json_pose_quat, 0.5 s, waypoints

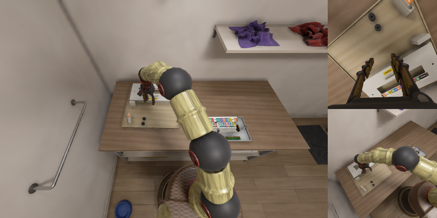R 640 359 940, -1 -1 -100, 48 88 -2, 57. Base. Camera 49 202 1758, 54 4 -84, 8 -100 0
{"arm": {"position": [0.640, 0.359, 0.940], "rotation": [0.002, -0.250, -0.968, 0.008], "gripper": 0.057}, "base": [0.000, 0.000, 0.000]}

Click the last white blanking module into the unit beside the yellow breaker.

{"arm": {"position": [0.673, 0.522, 0.936], "rotation": [0.001, 0.042, -0.999, 0.002]}}
